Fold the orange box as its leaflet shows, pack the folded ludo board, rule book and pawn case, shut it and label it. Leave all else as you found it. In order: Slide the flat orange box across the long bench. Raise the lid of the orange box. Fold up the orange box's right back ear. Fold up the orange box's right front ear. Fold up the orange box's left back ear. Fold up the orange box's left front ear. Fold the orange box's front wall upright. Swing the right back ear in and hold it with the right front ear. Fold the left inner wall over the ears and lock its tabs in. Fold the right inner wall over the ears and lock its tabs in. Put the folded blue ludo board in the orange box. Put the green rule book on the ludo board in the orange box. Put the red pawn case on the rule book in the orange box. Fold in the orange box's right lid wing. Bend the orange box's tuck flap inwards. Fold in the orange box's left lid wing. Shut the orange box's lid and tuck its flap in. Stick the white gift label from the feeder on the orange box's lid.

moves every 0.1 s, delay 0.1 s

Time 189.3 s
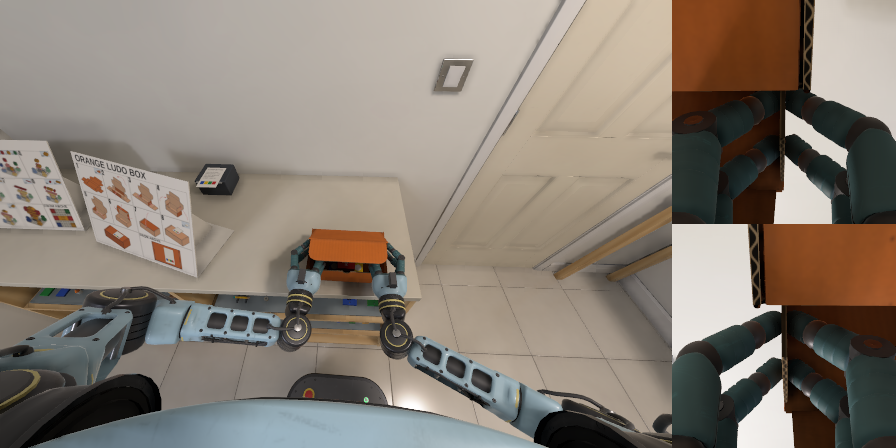C551 R535633331505505600400502505000t519493631i519508631m481508630r481494632e594611236 L483634335510505599401498510000t519506630i519493630m481493630r481505631e409599278 E504552

Rt500496500i500504500m500504500r500496500
Rt500490500i500510500m500510500r500488499
Rt500489500m500509500r500488498
Rt500493500i500506500m500505500r500492499
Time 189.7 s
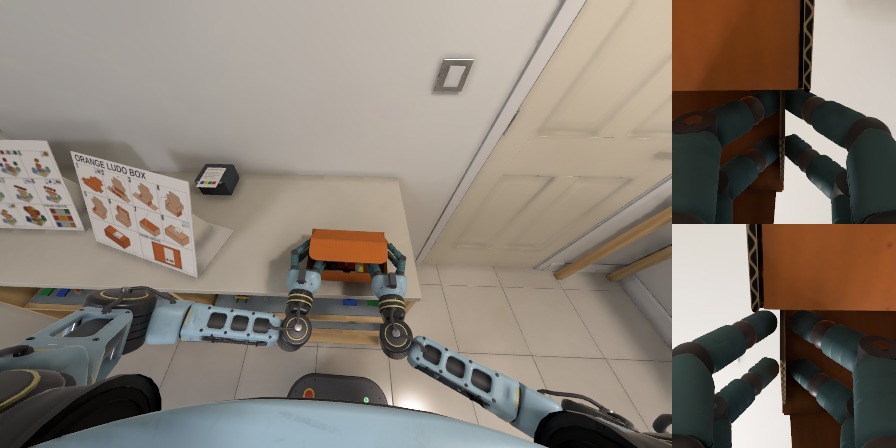C551 R535634331505505600400503505016t519484631i519516631m481516631r481484632e594611236 L484634335510506599401498510000t519505630i519493630m481493630r481505631e409599278 E504552

Rt500498500m500502500r500498499
hold
Rr500501500
R501498488
R501496469
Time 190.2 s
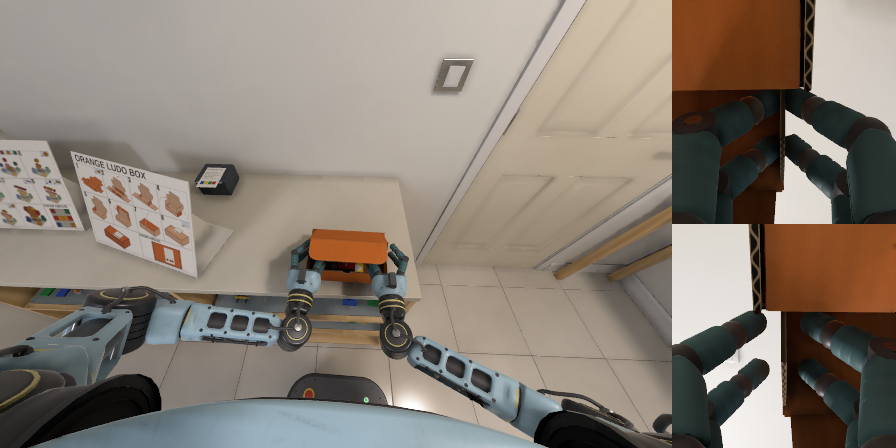C551 R535633331505505600400503505020t519482631i519518631m481518631r481482631e594611236 L483634335510506599401498510000t519505630i519493630m481493630r481505631e409599278 E504552

R510495458 L500500499t500482490i500528481r500472481
R525496462
R538497479495498501500
R541497498486495503500
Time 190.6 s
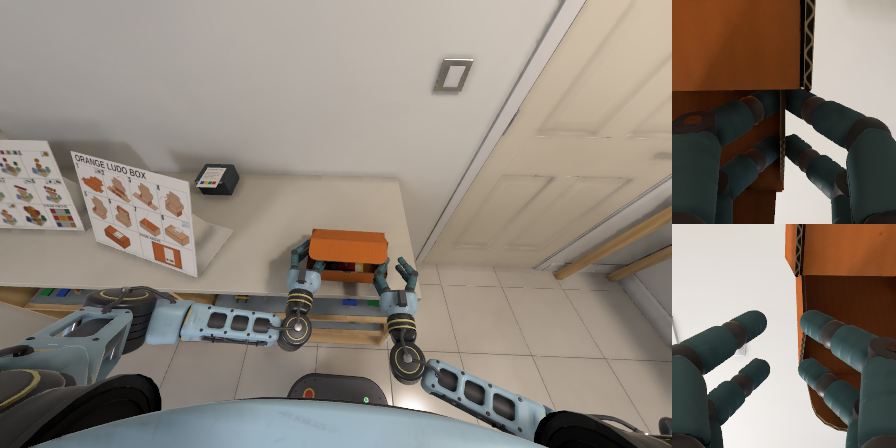C551 R542632319504507600400503504020t519482631i519518631m481518631r481482631e603605229 L483634335510506599401498510000t519505630i519493630m481493630r481505631e409599279 E504552

R536493512478493504500
R527487519473491504500
R518481522472490505500
R510476524471490505500
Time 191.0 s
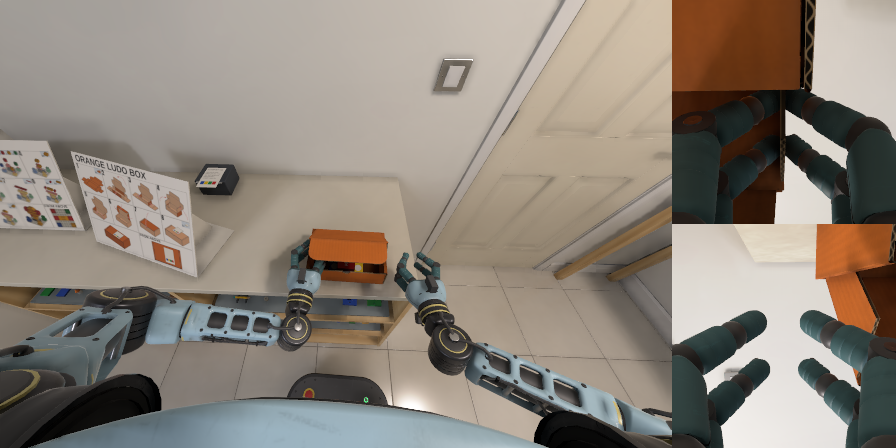C551 R552630325494535593400497495020t519482631i519518631m481518631r481482631e617589233 L483634335510506599401498510000t519505630i519493630m481493630r481505631e409599278 E504552

R504473525471490505500
R497471526471490505500
R489470528471490506500
R481471528471490506500
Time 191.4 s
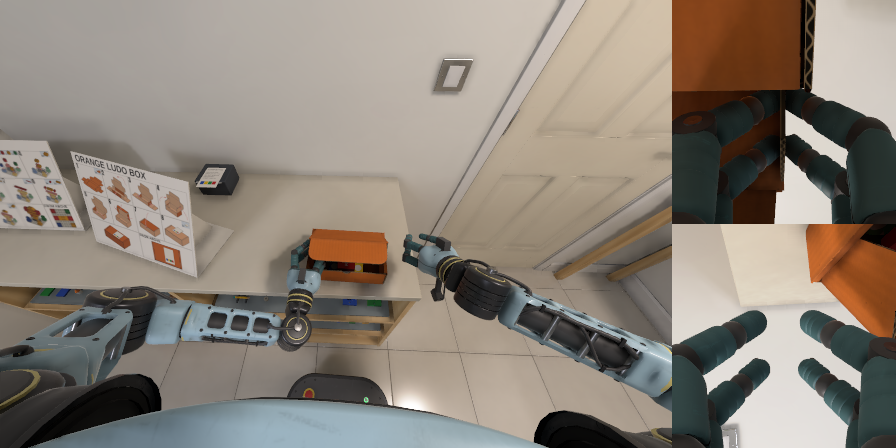C551 R553621334482563575402488486020t519482631i519518631m481518631r481482631e621579244 L483634335510506599401498510000t519505630i519493630m481493630r481505631e409599278 E504552

R470473528470489506500
R460478527470488506500
R450484524471488506500
R442491521474489506500
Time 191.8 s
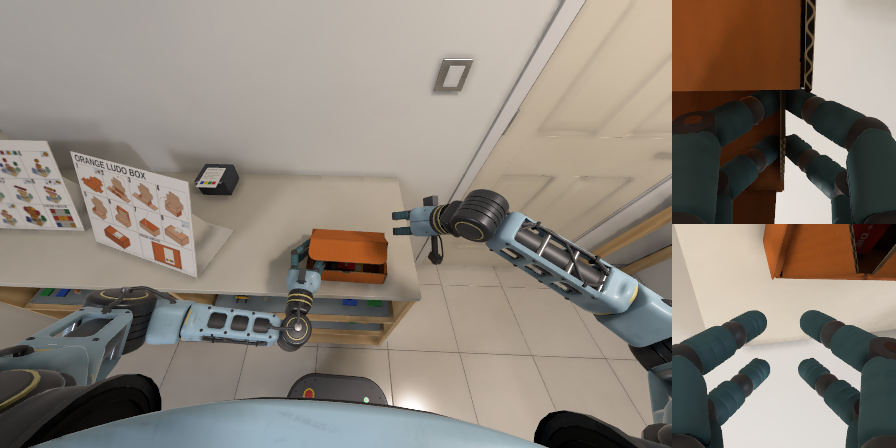C551 R541614343469583546405475480020t519482631i519518631m481518631r481482631e611582265 L483634335510506599401498510000t519505630i519493630m481493630r481505631e409599278 E504552

R438499516477491505500
R436505512480493504500
R437511507483494503500
R440514504486495502500
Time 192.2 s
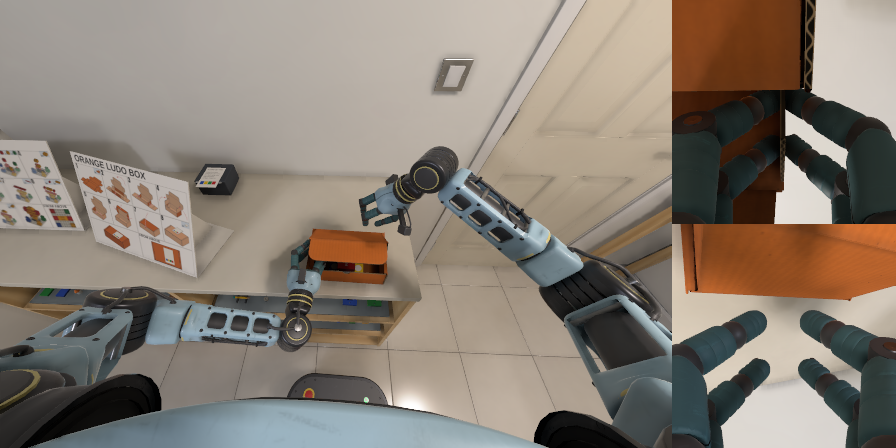C551 R519615348461590520409465479020t519482631i519518631m481518631r481482631e592584283 L483634335510506599401498510000t519505630i519493630m481493630r481505631e409599278 E504552

R453517498490497502500
R472519491
R489516488
Lt499483491i500529481
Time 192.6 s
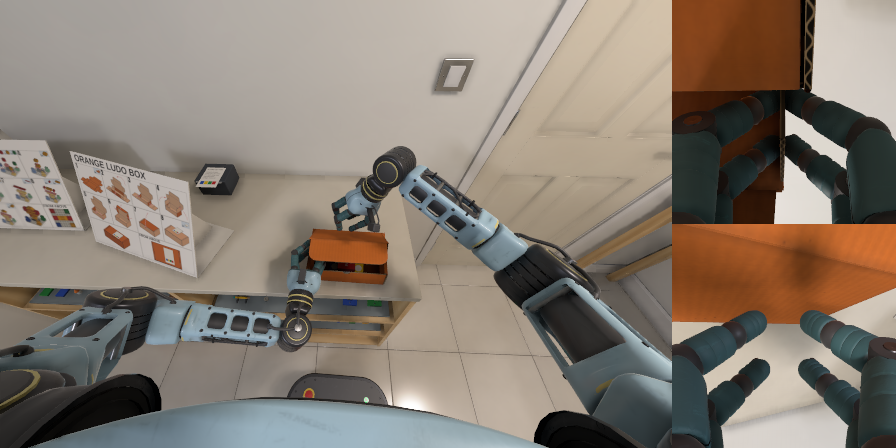C551 R507621346459591510410462480020t519482631i519518631m481518631r481482631e583586287 L484634335510506599401498510000t519505630i519493630m481493630r481505631e409599278 E504552

R500504495501500500500
hold
R500500499
hold
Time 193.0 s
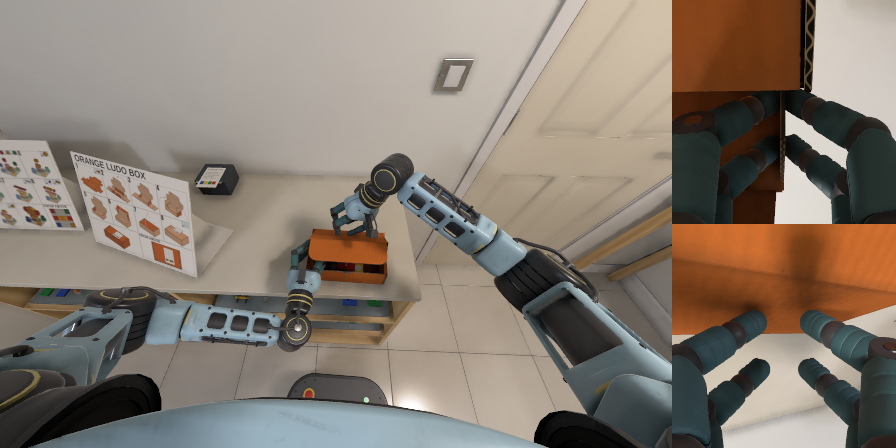C551 R507622345459591511410462479020t519482631i519518631m481518631r481482631e583586287 L483634335510506599401498510000t518506630i519493630m481493630r481505631e409599278 E504552

hold
hold
hold
R501500499
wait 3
Lt500487494i500523487m500522487r500478487
Lt500495498i500508496m500508496r500492496
Lt500501500i500499500m500499500r500501500
Lt500503500i500497500m500497500r500503500
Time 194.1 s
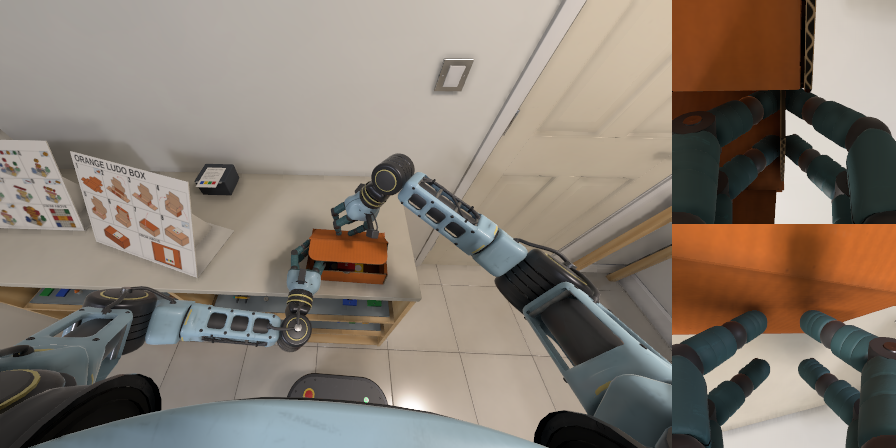C551 R507622346459591511410462479020t519482631i519518631m481518631r481482631e583586287 L483634335510506599401498510000t518507631i519491630m481491631r481507631e409599278 E504552

Lt500505500i500496500m500495500r500505500
Lt500511500i500490500m500490500r500512500
Lt500509500i500490500m500492500r500510500
Li500495500m500496500r500506500
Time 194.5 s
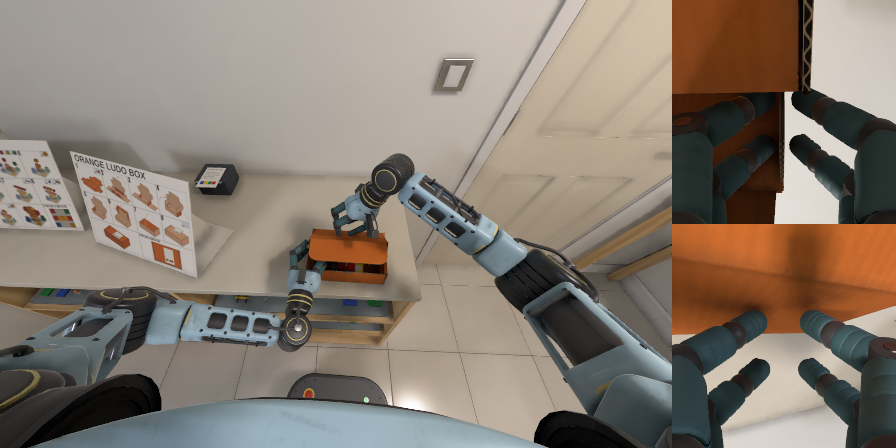C551 R507622345459591511410462479020t519482631i519518631m481518631r481482631e583586286 L483634335510505599401497510017t518516631i519483630m481483631r481516631e409599278 E504552

L500499499m500499500
hold
L499499496
L497497479
L491495462
L478495462498500499500e478492486
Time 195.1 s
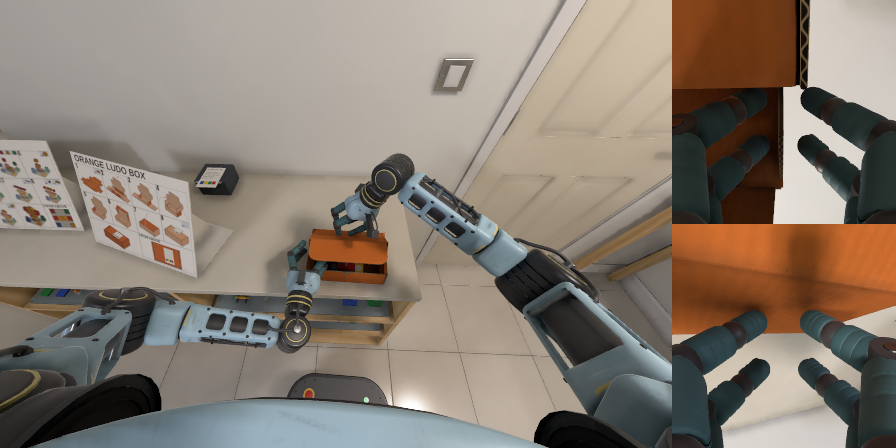C551 R507622345459591511410462479020t519482631i519518631m481518631r481482631e583586286 L483633331510506599401497510020t518518631i519482630m481482631r481518631e407599275 E504552

Rt500500501 L465495475495501499500e467480487
L464496494487502498500e462469492
L471495508479503497500
R500502497 L481494515474504496500
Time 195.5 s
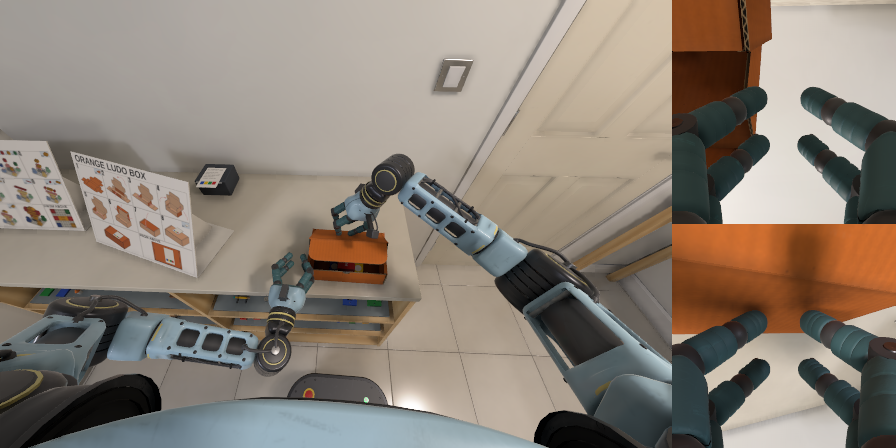C551 R507622346459591511410462479020t519482632i519518631m481518631r481482631e583586287 L472632324512515598401500512020t518518631i519482630m481482631r481518631e395591273 E504552

R500505495 L487493515472504495500
R500506493 L492492511472505495500
R499507492 L494492507471505495500
R499507492 L496491503471505495500
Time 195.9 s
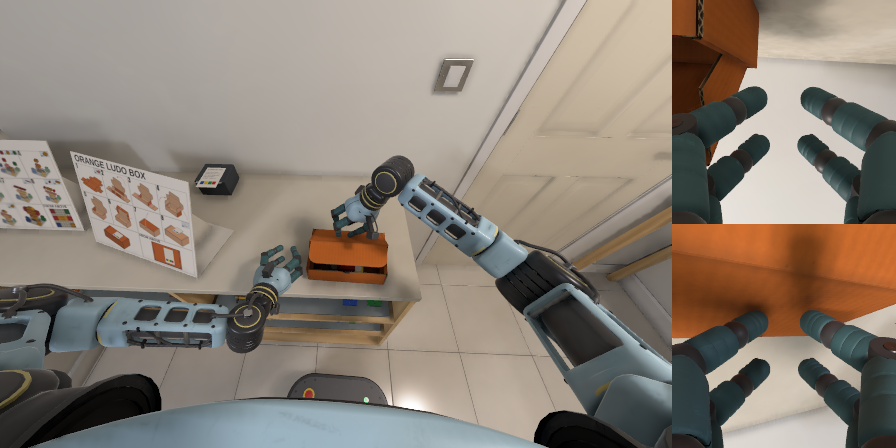C551 R507624344459591511410462479019t518483632i519518631m481518631r481482631e584587286 L468631329518545587402509516020t518518631i519482630m481482631r481518631e386578271 E504552

R500507493 L498491500471505495500
Rt500499499 L500491496471505494500
L501491493471505494500
L503491489470505495500
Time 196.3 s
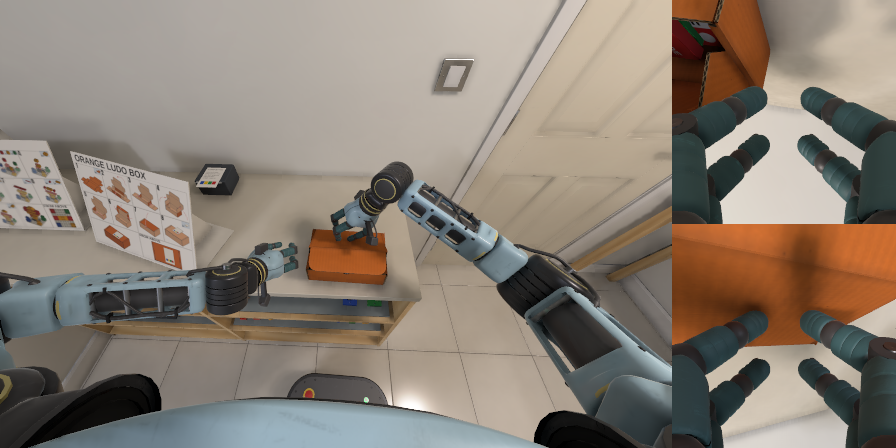C551 R507626343459591511410462479019t518483631i519518631m481518631r481482631e584588285 L467629329526571566403520516020t518518631i519482630m481482631r481518631e382568271 E504552

L505491485470505495500
L509492479470505495500
Rt501498501 L512492473470505495500
R500500498 L516492465470505495500e507493514
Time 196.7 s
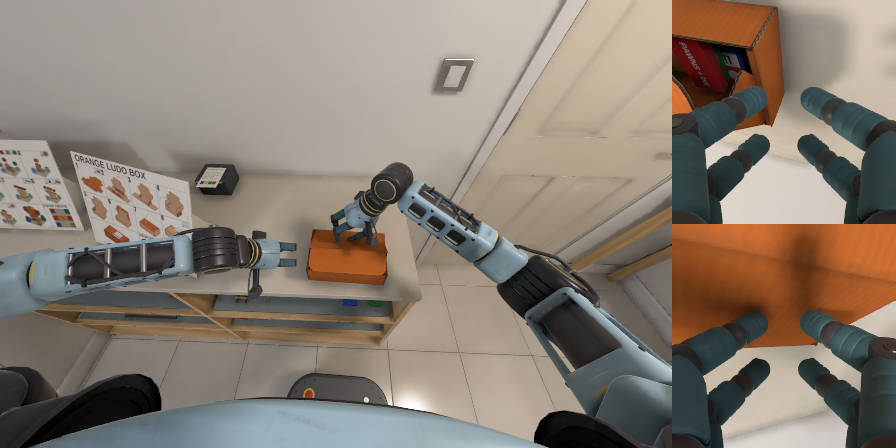C551 R507626343459591511410462479019t518483630i519518631m481518631r481482631e584588285 L469626323534587536406531513020t518518631i519482630m481482631r481518631e382563272 E504552

Re501497502 L522491460471506495500
L533492461474505496500
L545493466477504497500
R501500499 L556494476483503498500
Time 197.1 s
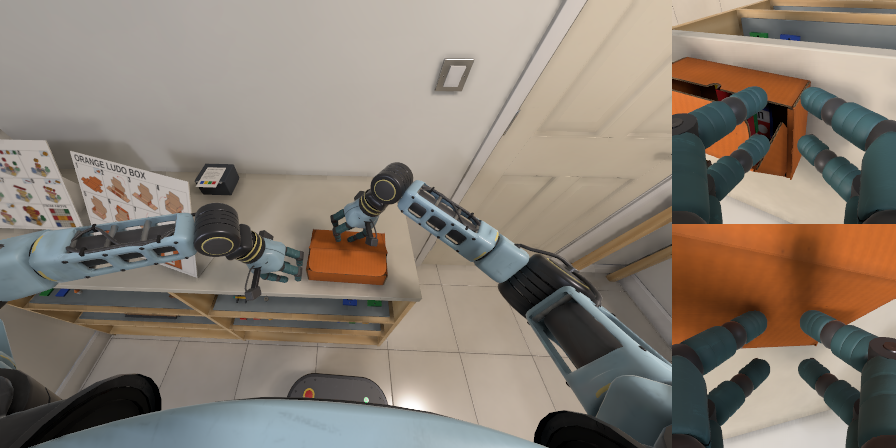C551 R507626342459591511410462479020t519482631i519518631m481518631r481482631e585587285 L478623310540591505409540507020t518518631i519482630m481482631r481518631e387563280 E504552

Rt500499501 L563495484489502499500
L566496490493502499500
Rt500498501 L563496492495501499500e553510539
L544497494
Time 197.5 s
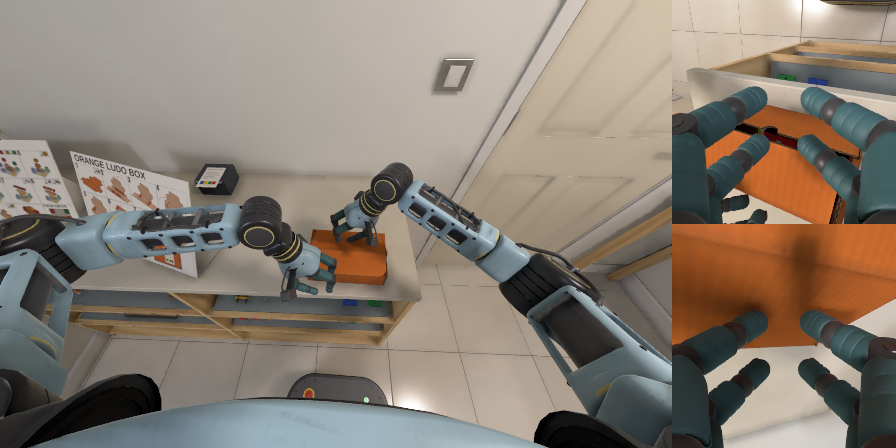C551 R507626342459591511410462479019t519483631i519518631m481518631r481482631e585587285 L499622304541591491409542504020t518518631i519482630m481482631r481518631e403568295 E504552

L523499496
L507500498500500500500
hold
hold
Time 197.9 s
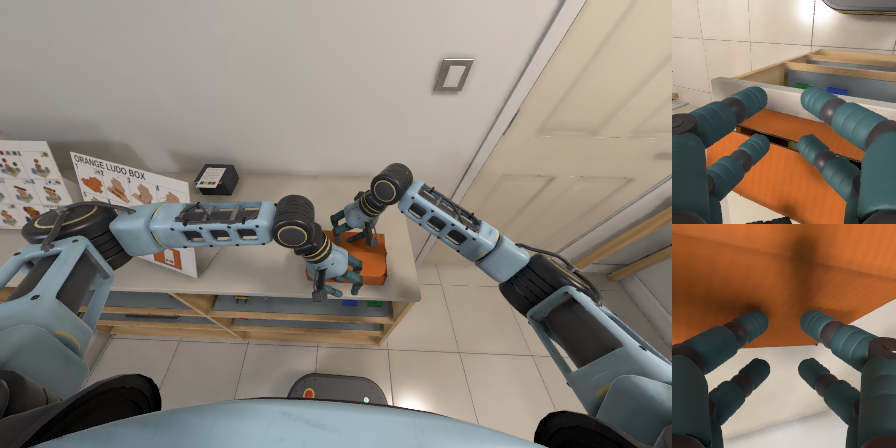C551 R507626342459591511410462479020t519482631i519518631m481518631r481482631e585588285 L507621303541590489409542503020t518518631i519482630m481482631r481518631e409569298 E504552

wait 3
L500500499
hold
hold
R500501498 L500505501
R500502497t501498500 L500511504
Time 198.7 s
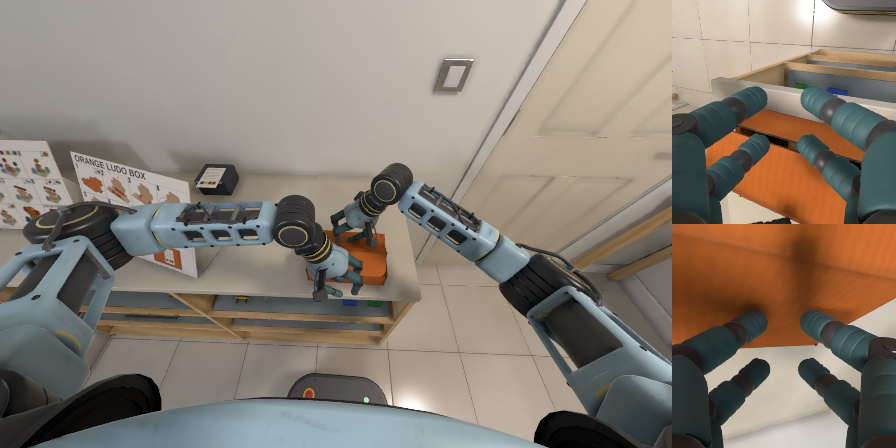C551 R507626342459591511410462479020t518482631i519518631m481518631r481482631e585588285 L507622303541590489409542503020t518518631i519482630m481482631r481518631e409569298 E504552

L501519507503499500500
L501525509506499499500
L501528511510500499500
L500528513513500499500
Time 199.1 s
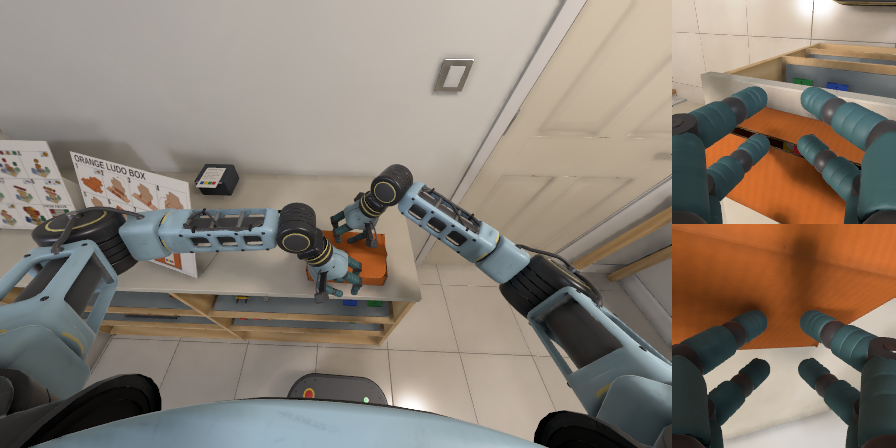C551 R507626342459591511410462479020t519482631i519518631m481518631r481482631e585588285 L507630306542590494410542505020t518518631i519482630m481482631r481518631e409572297 E504552

R500501498t500498501 L500523516517500499500
L501516518520500499500
L501509520521500499500r500501500
R500502498 L501505520521500499500i500500501
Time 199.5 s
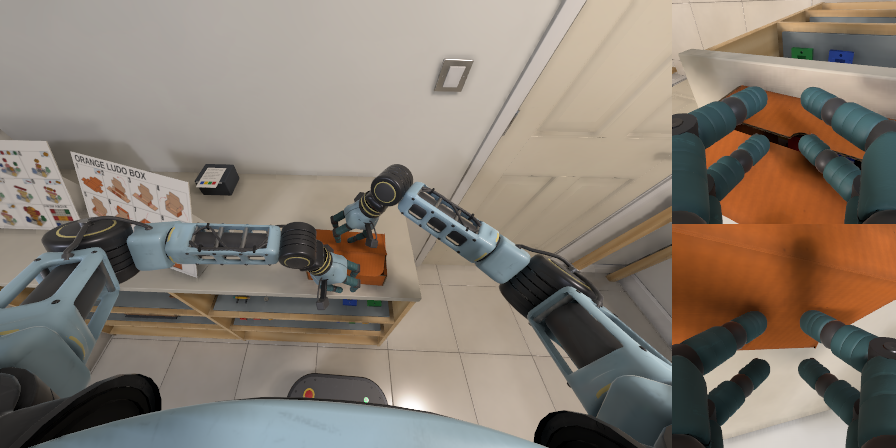C551 R507626342459591511410462479020t518482631i519518631m481518631r481482631e585588285 L508637312543589513410542514020t518518631i519482630m481482631r481520631e409576296 E504552

R500505495 L501503515516500499500
R500509493 L501502508r500497499
R499513491 L500502503r500495499
R499513492t502496501 L500503500
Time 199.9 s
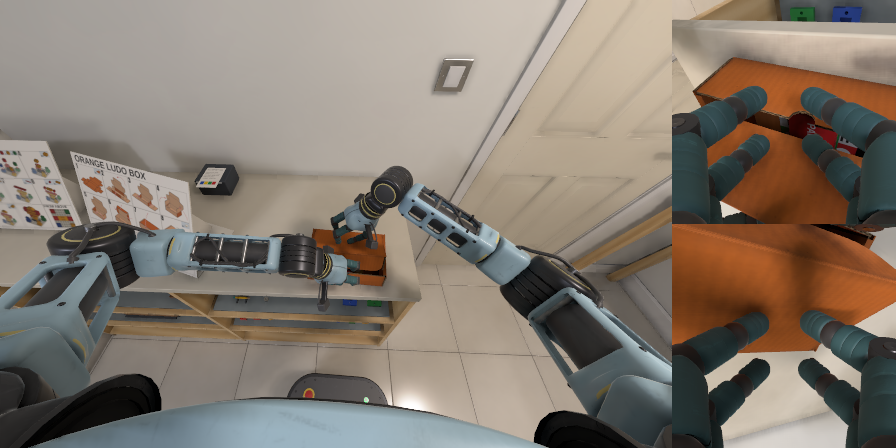C551 R507628341459591511410462479019t518483631i519518631m481518631r481482631e585589284 L508638317544586525411541519020t518518631i519482631m481482631r481519631e409577295 E504552

R500512493 L500504499r500497499
R500511493t501496501 L501504499
R501508494
hold
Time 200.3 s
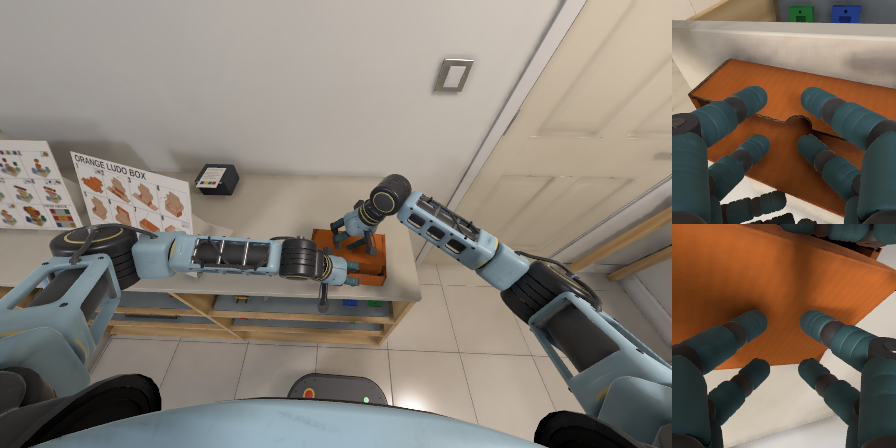C551 R507631339459591511410462479020t519482631i519518631m481518631r481482631e586590283 L508640316544586525411540519020t518518631i519482631m481482631r481517631e409578295 E504552

R501503497
L500499500r500499500
hold
hold
R500507496 L498498497500502500500
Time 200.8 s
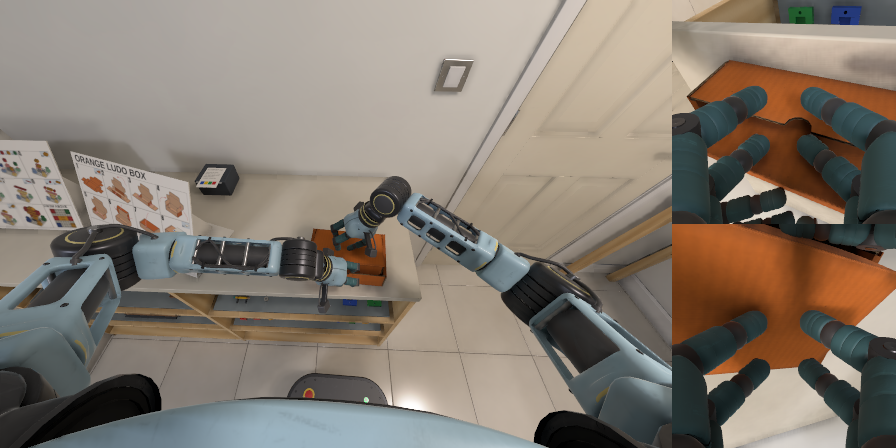C551 R507631339459591511410462479020t518482631i519518631m481518631r481482631e586590282 L508640316544586525411540519020t518518631i519482631m481482631r481517631e409578295 E504552

R500511495 L495497493500504500500
R500512495 L491495489499504500500
R500511496500501500500 L487493488497502500500r500501500
R500509496 L484492486496501501500
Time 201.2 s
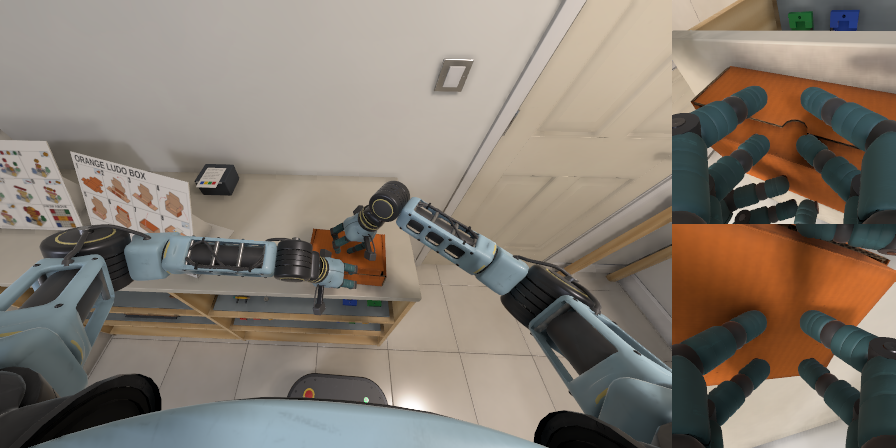C551 R506635338459591511410462479021t519481631i519518631m481518631r481482631e586591281 L505639314545586522411541522020t518518631i519482631m481482631r481517631e406577294 E504552

R499508496500501500500t501497501 L482492486496500501500
R499508497500501500500 L482492486496500501500
R499507497500502500500t501498501 L482493486495500500500e484488492
R499507497t500499501 L483493486495500500500
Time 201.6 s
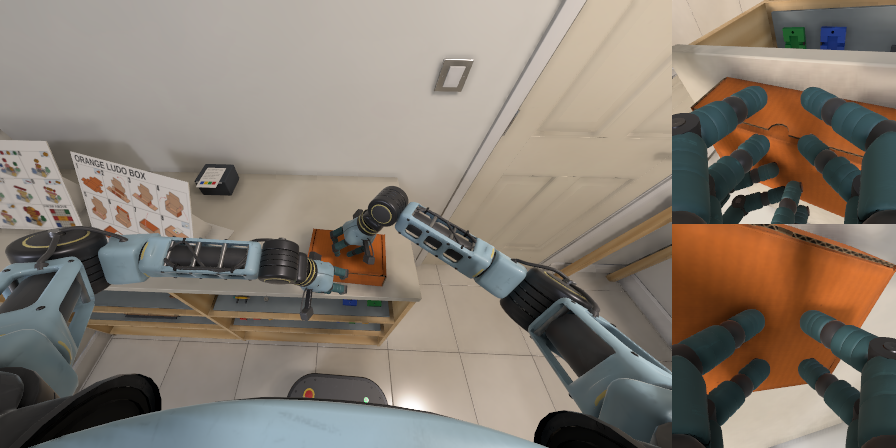C551 R506637338460591511409462481022t519480632i519518631m481518631r481482631e586592281 L499636309544588518411541520020t518518631i519482631m481482631r481518631e400573291 E504552

R499507497 L484493487495500500500
Rt500500501 L489495490
R500503498
Rt499500500
